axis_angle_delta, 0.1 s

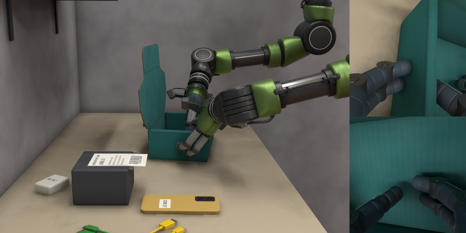R 455 -36 30, 15 26 -95, -1 -96 -26, 14, tips 0 -14 146, 12 13 146, -12 20 149. L 458 90 46, 58 -35 -74, -5 -91 40, 6, tips 0 15 145, 12 -5 144, -12 -11 145. Base. Camera 381 1118 363, 10 -97 -23, -100 -10 0

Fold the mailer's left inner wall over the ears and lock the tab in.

right position: 0.6 2.9 3.7; rotation: 0.79 -0.57 0.21 9.8; gripper: 0.0; thumb: 0.0 1.3 -0.6; index: 0.0 -0.9 -0.4; middle: 0.0 -1.5 -0.6
left position: -0.3 -0.1 -0.1; rotation: 0.92 -0.38 0.11 11.4; gripper: 0.1; thumb: 0.0 -1.9 -1.0; index: 0.0 0.4 -0.1; middle: 0.0 2.3 -1.2
base: 0.0 0.0 0.0
